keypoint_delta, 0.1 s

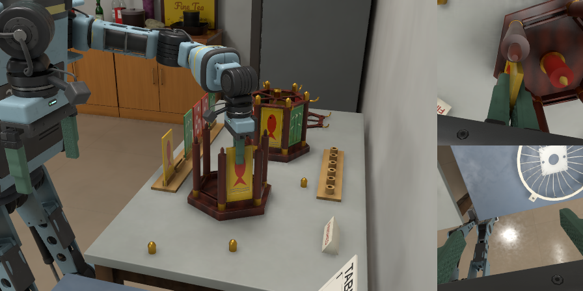R -259 319 617, 0 100 0, -29 0 -96, 110. L 55 523 1060, 2 100 -4, -26 4 97, 4. Base. Camera 690, 0 42 91, 100 0 0

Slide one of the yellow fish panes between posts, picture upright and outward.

R499499500502501501502501501 L501504499500499501498500510 B500500500
